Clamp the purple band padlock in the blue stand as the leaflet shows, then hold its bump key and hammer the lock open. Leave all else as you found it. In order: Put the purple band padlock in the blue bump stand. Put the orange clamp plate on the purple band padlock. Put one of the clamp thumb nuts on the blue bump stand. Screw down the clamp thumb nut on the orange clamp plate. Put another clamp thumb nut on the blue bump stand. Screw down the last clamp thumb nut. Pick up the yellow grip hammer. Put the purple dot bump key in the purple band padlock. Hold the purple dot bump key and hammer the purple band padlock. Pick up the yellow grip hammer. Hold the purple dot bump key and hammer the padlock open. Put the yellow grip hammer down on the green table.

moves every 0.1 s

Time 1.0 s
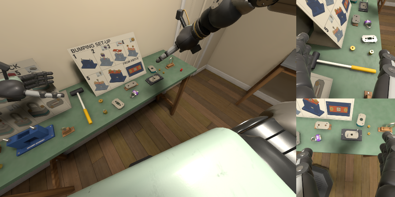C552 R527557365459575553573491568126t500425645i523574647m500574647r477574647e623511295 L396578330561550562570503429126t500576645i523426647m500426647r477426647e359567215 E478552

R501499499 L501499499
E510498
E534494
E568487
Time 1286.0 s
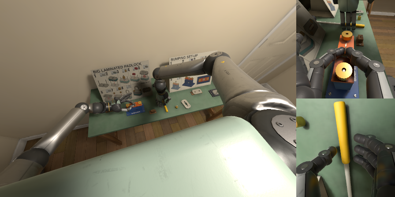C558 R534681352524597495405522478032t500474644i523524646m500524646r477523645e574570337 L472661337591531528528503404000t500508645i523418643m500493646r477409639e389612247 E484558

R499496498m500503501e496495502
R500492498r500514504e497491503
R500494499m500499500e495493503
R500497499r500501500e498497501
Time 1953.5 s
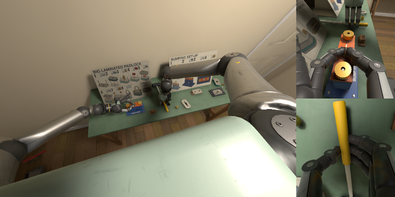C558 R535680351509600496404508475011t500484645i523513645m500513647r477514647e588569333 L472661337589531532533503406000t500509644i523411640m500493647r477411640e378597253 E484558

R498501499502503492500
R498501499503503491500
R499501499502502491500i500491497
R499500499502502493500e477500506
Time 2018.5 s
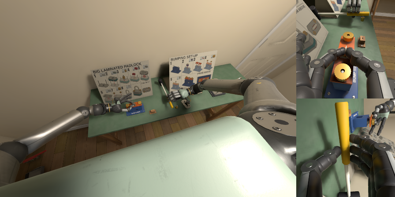C558 R545671354408533477466406501012t500484644i523514646m500514646r477513647e612582312 L472660337589531533534503406000t500507644i523422645m500494646r477421645e378598252 E484558

R504486501490502517500
R505483498492502517500
R505478489495501516500
R505474477498500514500
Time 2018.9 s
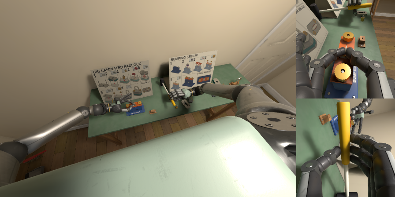C558 R547663353403506476490401514012t500484644i523515646m500514646r477513646e610590309 L472660337589531533533503406000t500507644i523422645m500494646r477421645e378598251 E484558

R504474466502499509500
R503477459505498504500
R503479460506497502500
R502481463506497502500
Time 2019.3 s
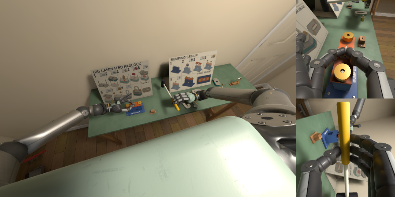C558 R549653338403499474499400509012t500484644i523515646m500514646r477513646e622583300 L472660337589531533534503406000t500507644i523422645m500494646r477421645e378598252 E484558

R501484466505497502500
R501486470504498501500
R501488475504498501500
R501489478503498501500i500487495r500489495
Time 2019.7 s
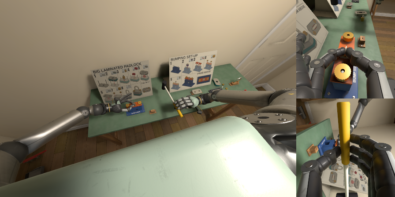C558 R550647325404499471500400503012t500484644i523515646m500514646r477513646e629575294 L472660337589531533533503406000t500507644i523422645m500494646r477421645e378598252 E484558

R501491482502499501500
R500493486502499501500
R499495492
hold
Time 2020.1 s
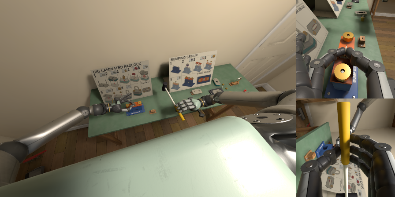C558 R550645319405499470501400501012t500484644i523514646m500514646r477512646e632572291 L472660337589531533534503406000t500507644i523422645m500494646r477421645e378598252 E484558

R500499498
hold
hold
R499499499501500500500
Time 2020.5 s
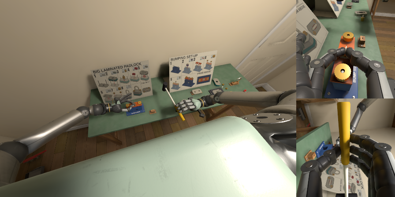C558 R550645319405499469501400501012t500484644i523515646m500514646r477512646e632572291 L472660337589531533534503406000t500507644i523422645m500494646r477421645e378598252 E484558

R494499496502500500500
R486498491502499500500
R478498486503499500500
R471498482503499500500t500519491i500486494m500489495r500490495
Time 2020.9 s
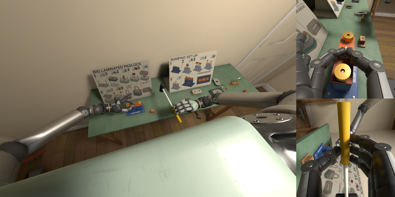C558 R543645315405500469501400498012t500484644i523514646m500514646r477512646e632572291 L472660337589531533533503406000t500507644i523422645m500494646r477421645e378598252 E484558

R465497478503499501500
R461496476504499501500
R459496474504499502500m500490496r500491496
R457496472504499502500
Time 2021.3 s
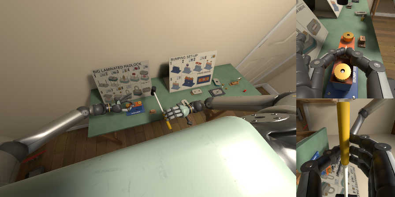C558 R526643305406499467504400494012t500483644i523514646m500513645r477512645e631575291 L472660337589531533534503406000t500507644i523422645m500494646r477421645e378598252 E484558

R458496473503499502500
R459495473503500502500e491514506
R462497477503500502500e490515506
R465499481t500520491i500487495r500492497
